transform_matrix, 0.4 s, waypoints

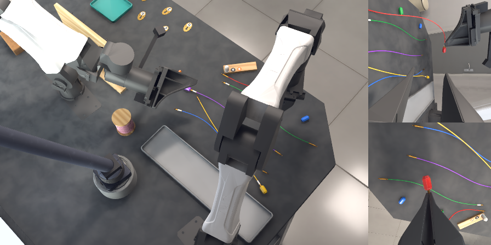R 369 -170 120, -10 6 -99, -63 77 11, 2. L 277 25 134, 52 -79 -32, -19 -47 86, 45. Camera -44 -473 1073, 22 40 -89, 77 -64 -9
right matrix: -0.774 -0.626 -0.098 0.369 -0.632 0.772 0.060 -0.170 0.038 0.108 -0.993 0.120; gripper: 0.002
left matrix: 0.834 -0.187 0.519 0.277 0.387 -0.474 -0.791 0.025 0.394 0.861 -0.323 0.134; gripper: 0.045

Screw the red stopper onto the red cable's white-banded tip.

right matrix: -0.397 -0.915 -0.079 0.376 -0.911 0.403 -0.091 -0.195 0.115 0.036 -0.993 0.096; gripper: 0.000
left matrix: 0.834 -0.187 0.519 0.277 0.387 -0.473 -0.791 0.024 0.394 0.861 -0.322 0.134
